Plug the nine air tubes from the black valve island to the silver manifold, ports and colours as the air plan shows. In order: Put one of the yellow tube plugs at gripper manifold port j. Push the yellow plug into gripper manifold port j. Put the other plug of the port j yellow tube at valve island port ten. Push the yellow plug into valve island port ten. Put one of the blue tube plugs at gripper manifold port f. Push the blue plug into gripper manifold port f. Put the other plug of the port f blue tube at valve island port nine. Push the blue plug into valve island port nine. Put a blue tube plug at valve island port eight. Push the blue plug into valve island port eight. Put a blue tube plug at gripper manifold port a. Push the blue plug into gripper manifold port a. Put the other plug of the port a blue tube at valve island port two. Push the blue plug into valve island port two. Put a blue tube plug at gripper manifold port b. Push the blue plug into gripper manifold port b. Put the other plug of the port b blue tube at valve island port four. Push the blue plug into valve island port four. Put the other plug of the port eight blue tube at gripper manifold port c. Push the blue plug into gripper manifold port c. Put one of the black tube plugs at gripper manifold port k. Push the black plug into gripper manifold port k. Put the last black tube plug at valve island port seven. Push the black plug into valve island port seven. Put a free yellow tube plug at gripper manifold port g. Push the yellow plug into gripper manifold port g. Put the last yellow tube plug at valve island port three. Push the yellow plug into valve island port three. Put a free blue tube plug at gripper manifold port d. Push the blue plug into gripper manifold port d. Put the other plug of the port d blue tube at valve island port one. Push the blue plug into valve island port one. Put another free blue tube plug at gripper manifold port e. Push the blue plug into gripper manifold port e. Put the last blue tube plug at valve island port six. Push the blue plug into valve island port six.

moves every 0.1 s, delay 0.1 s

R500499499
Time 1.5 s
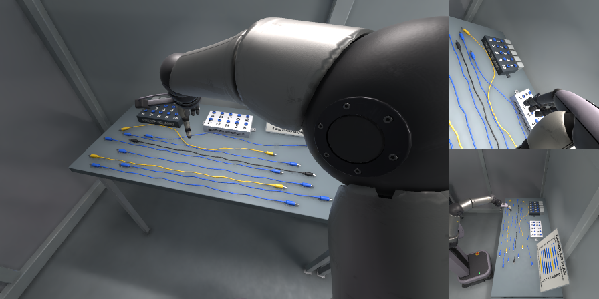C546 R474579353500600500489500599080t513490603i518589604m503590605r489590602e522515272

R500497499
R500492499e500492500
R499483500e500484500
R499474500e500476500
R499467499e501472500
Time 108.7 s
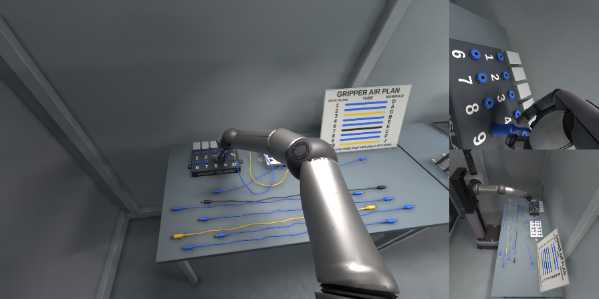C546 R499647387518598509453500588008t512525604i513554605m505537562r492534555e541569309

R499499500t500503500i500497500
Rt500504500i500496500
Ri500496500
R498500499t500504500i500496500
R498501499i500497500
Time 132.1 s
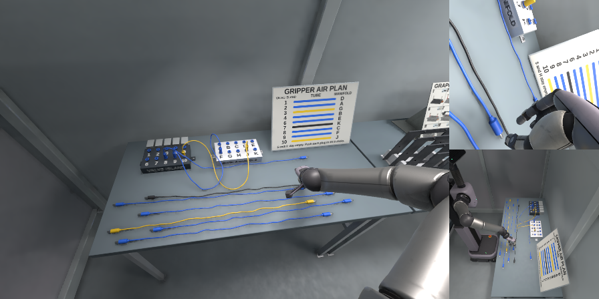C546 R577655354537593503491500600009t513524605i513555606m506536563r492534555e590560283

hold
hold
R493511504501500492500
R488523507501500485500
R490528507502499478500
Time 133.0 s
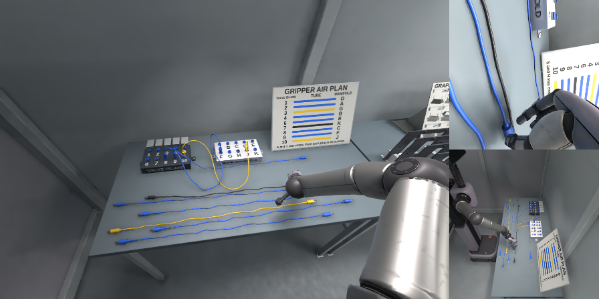C546 R577664356561579506490500600009t513524605i513555606m506536563r492534555e578568296

R503505496
R501504496
R501504497
R500504498
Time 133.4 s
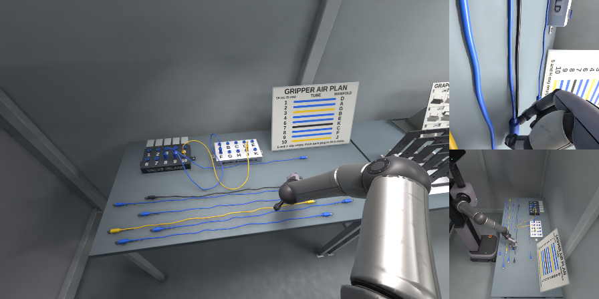C546 R578666356570571507490500599009t513524605i513555606m506536563r492534555e576570298

hold
hold
Ri500500499
hold
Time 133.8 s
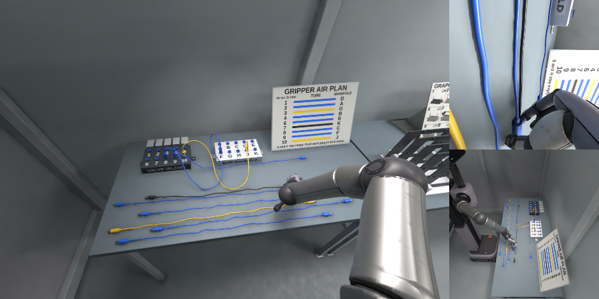C546 R578667356571570507490500599009t512524605i512554606m506536563r492534555e575571299

Rt501501499i500499499
hold
Rt501503500
R499500499t501504500i501496500
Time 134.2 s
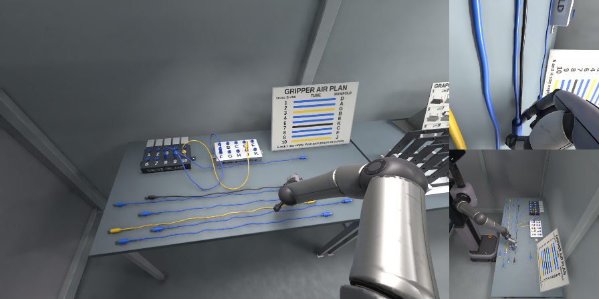C546 R578667356571570507490500599008t512524604i513555605m506536563r492534555e575571299

hold
Rt501505500
Ri500495500
Rt500504500
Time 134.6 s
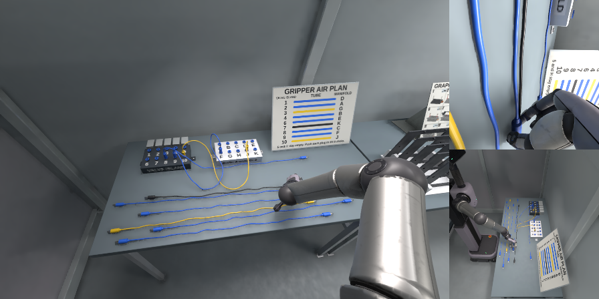C546 R578667356571570507490500599004t512528604i513553605m506536563r492534555e575571299

R500500499t501502499i501496499
Rt501507498i502492497m500500498r500500499
Rt501511496i502487495m500500497r500500497
R500500499500500500500t501512496
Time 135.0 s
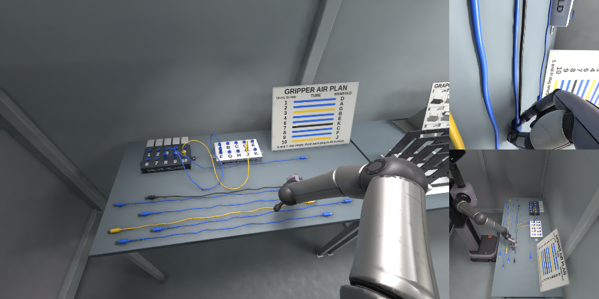C546 R578667356571570507490500599002t513529604i513552606m506536562r492534555e575571299

Rt501513496i502487496m500500497
Rm500500497r500500498
Rr500500498
Rm500500497r500500498
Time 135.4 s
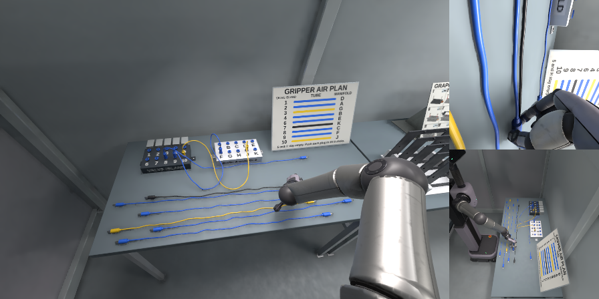C546 R578667356571570507490500599001t512530604i513551605m506537558r492534552e576571299

hold
R499494499m500500497r500500498
R498485499500500501500
R495472499501501506500t501511496i502488496m500500498r500501498
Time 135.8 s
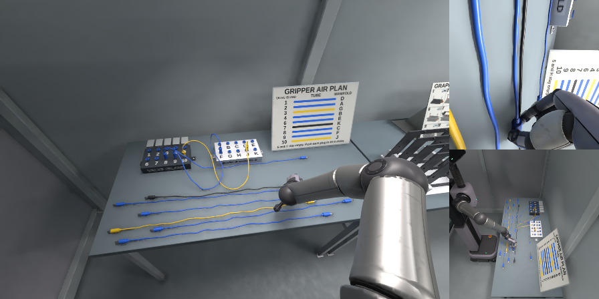C546 R578667355570571507490500599001t512530604i513551605m506537555r492534549e576570298

R491460498501502511500t501507497i501492497m500501498
R481454497502504517500t501505498i501494498m500501499r500501499
R470454495502505521500m500501501r500501500e522472475
R458457494503505524500i501495499e518478478
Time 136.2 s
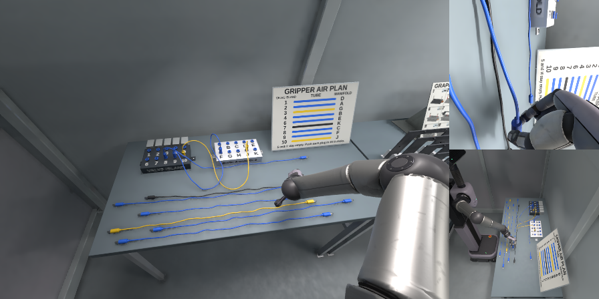C546 R576658355564576507492498600002t512529604i513551605m506537553r492535548e580563294

R449462493503505525500r500500501e514484482
R444466492503505525500e509488487
R441468491503506525500m500499501e505490491
R441469491503506525500e503492493
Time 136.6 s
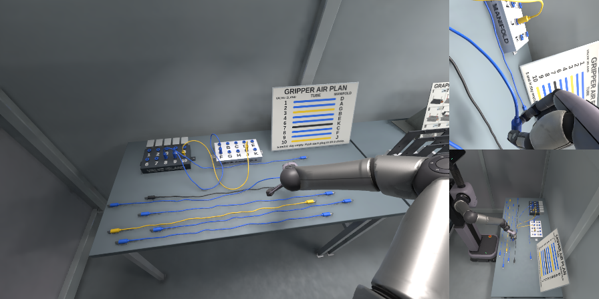C546 R562646353543590506498494600003t513529604i513552606m506538555r492535549e585557288

R441469491503506525500e502493495
R442469491503505525500i501494498e500494497
R443470491503505524500e499495499
R446473492503505522500i501493498
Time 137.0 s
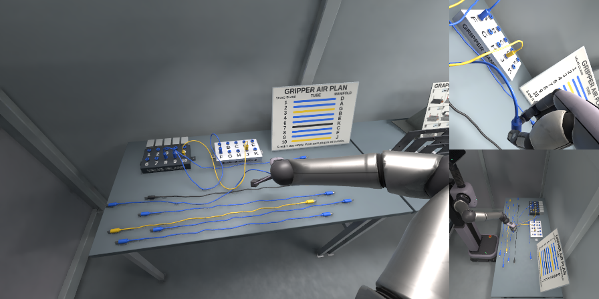C546 R543637351519598508506491599002t513529604i513552606m506537555r492535549e585555287

R451476492502504520500t501508498i501492498m500501499
R464482494501503515500t501509497i501490497r500501499
R478489496t501510497i501489496m500501498
hold
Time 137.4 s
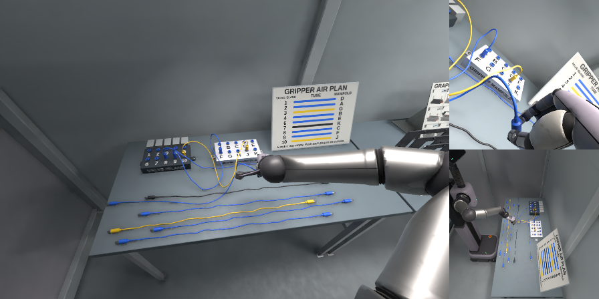C546 R527629349496599510513491599002t513530604i513551606m506538554r492535548e584553287

Rt501506498i501493498r500500499
R498499499501500501500t501505499i501495499
Rm500499501r500500501
hold
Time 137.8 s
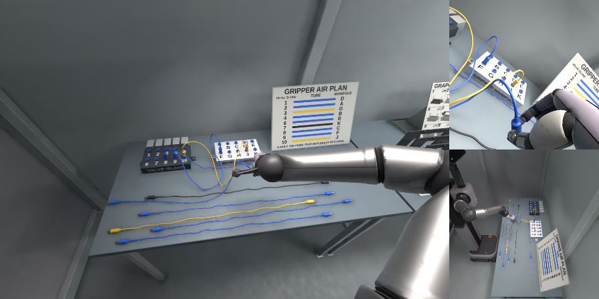C546 R525628348494599510514491599003t513529604i513552606m506538553r492536547e584553287

R499499499500500500500m500499502
hold
hold
hold
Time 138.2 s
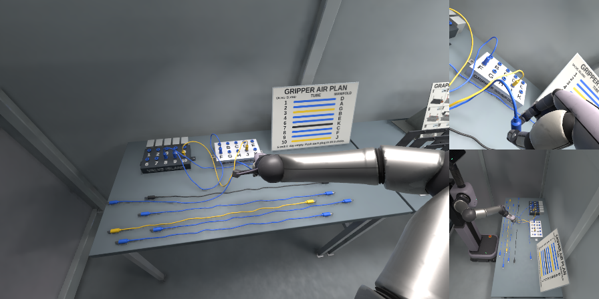C546 R525629348494599510514491599002t513529604i513552606m506537555r492536549e584553287

B504501500
B515503500
R499500501 B530507500
B543510500
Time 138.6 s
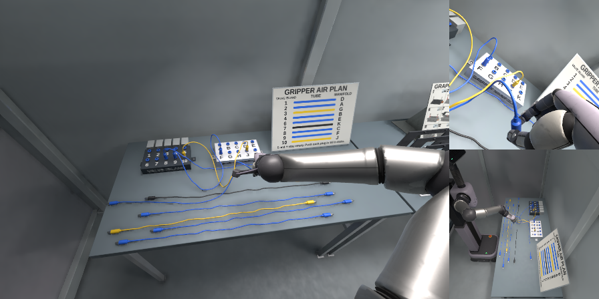C545 R525628349493599511514490599002t513529604i513552606m506537555r492536549e583553291

B547510500
B541509500
B527506500
hold
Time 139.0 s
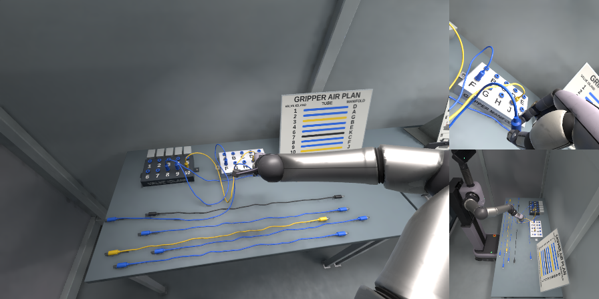C546 R526629348494599509514491599002t513529604i513552606m506537555r492536549e585553285

hold
hold
hold
hold
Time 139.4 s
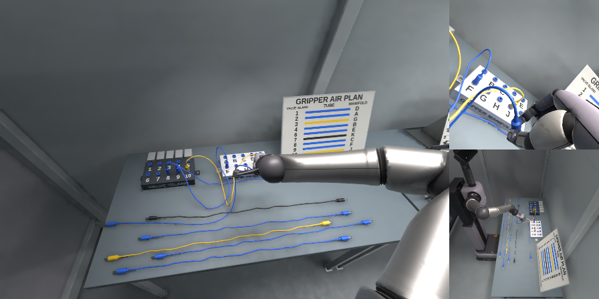C546 R525628348493599510514491599002t513529604i513552606m506537555r492536549e584553288

hold
hold
hold
R493499510501501505500
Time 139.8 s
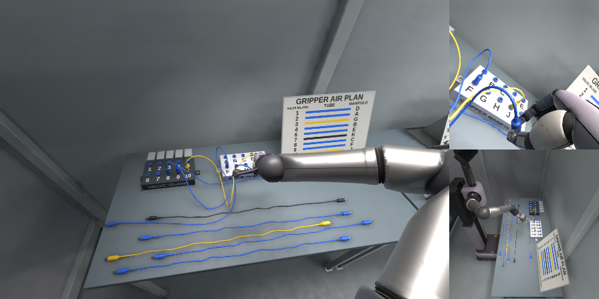C546 R525629348494599510514491599002t513529604i513552606m506537555r492536549e584553287

R486499524501502511500
R478499537502504517500
R474498544503505520500
R472498548503505522500t500507498i501492498r500499500
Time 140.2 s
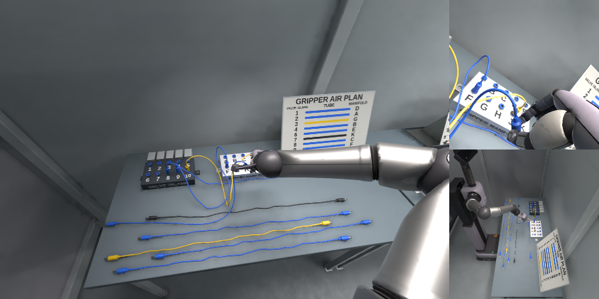C546 R522628354486598511516492598002t513529604i513552606m506537555r492536549e582554290

R471498550503505523500t500508497i501491497m500501499
R470499550503505524500t500509497i501490497r500500499
R470499550504506524500t501511496i502489496m500501498e479524521
R471501549504506524500t501512496i502488496e479528520
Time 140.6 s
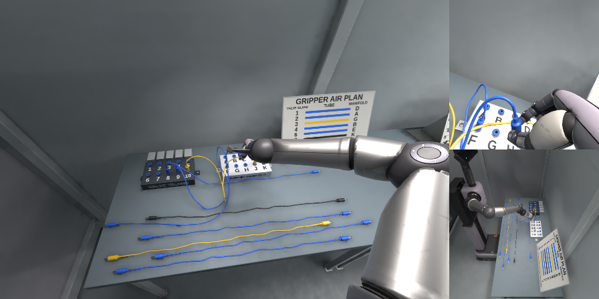C546 R513628369464592515524494597002t512529604i513551606m506537555r492535549e576558296

R473505546504506524500r500501499
R477514542503505522500
R481524536503504519500t502512496
R487532527502503514500
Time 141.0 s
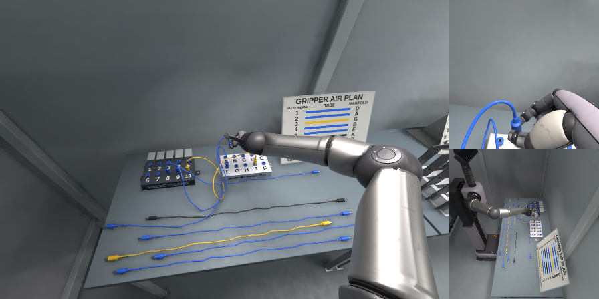C546 R504629383444580520530497595002t512530604i513551605m506538553r492536547e569566302

R491536519502502509500
R495534511502502506500
R497529507501501504500
R499519503t501508497i501492497
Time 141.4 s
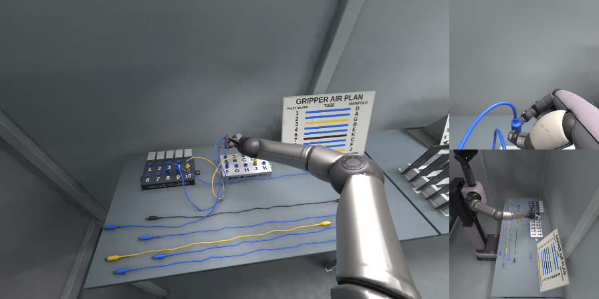C546 R500640391434572523533500594002t512530604i513551605m506538553r492537547e563580305

Rt502505499i501495499
Rm499500501r500499501
hold
Ri501494498m500499502r500499502
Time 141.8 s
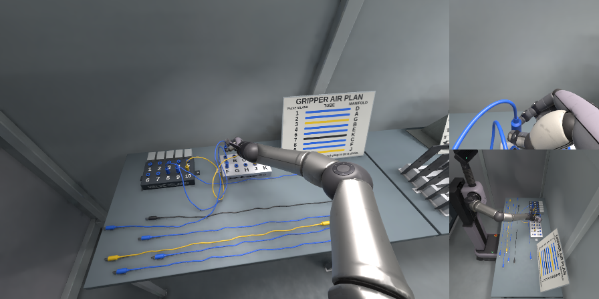C546 R500644392433571523533500594003t513529604i513552606m505538554r492536548e563582305

hold
hold
R499499499
hold
